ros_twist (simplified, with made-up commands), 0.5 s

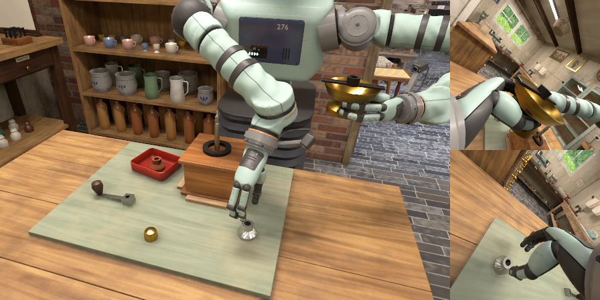R 609 56 86, 0 0 -100, 94 -34 0, 42, tips 13 12 105, 20 66 105, 6 67 105. L 444 209 260, -9 -100 4, -100 9 0, 48, tips 13 -11 104, 17 -68 105, 3 -74 105. Base. Camera 1073 136 488, -83 -23 -51, -27 96 2

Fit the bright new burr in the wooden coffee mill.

right_twist: {linear: {x: -0.005, y: 0.000, z: -0.038}, angular: {x: 0.00, y: 0.00, z: 0.00}}
right_gripper: {position: 0.040}
right_thumb: {thumb_x: 0.000, thumb_y: 0.002, thumb_z: 0.000}
right_index: {index_x: 0.000, index_y: 0.000, index_z: 0.000}
right_middle: {middle_x: 0.000, middle_y: 0.000, middle_z: 0.000}
left_twist: {linear: {x: 0.000, y: 0.000, z: 0.000}, angular: {x: 0.00, y: 0.00, z: 0.00}}
left_gripper: {position: 0.033}
left_thumb: {thumb_x: 0.000, thumb_y: 0.000, thumb_z: 0.000}
left_index: {index_x: 0.000, index_y: 0.000, index_z: 0.000}
left_middle: {middle_x: 0.000, middle_y: 0.000, middle_z: 0.000}
cmd_vel: {linear: {x: 0.000, y: 0.000}, angular: {z: 0.000}}
